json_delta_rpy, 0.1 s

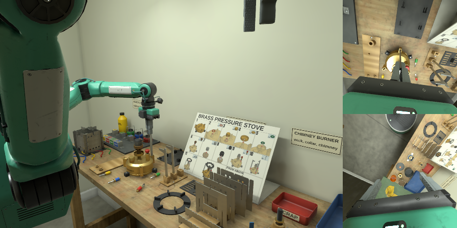R 402 -532 602, 0 0 -100, 65 76 0, 110. L 588 209 187, -2 0 -100, 15 -99 0, 4. Base. Camera 36 -802 548, 55 80 -23, 82 -57 -4

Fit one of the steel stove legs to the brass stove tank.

{"left": {"position": {"x": 0.6, "y": -0.3, "z": -2.4}, "grip": 0.00}}
